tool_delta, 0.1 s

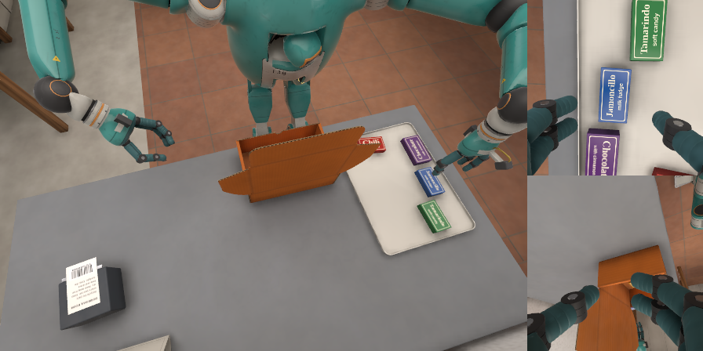R -270 563 324, 65 75 -11, 16 1 99, 29, tips 0 -24 145, 12 23 146, -12 23 147. L 522 635 298, 3 99 -12, -96 0 -26, 70, tips 0 44 145, 12 -43 147, -12 -44 146. Base. Camera 753, -1 92 40, 100 1 0

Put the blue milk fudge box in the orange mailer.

R500500500500500500501t500500500i500500500m500500500 L501500500501501500501t500499500i500500500m500500500 B500500500
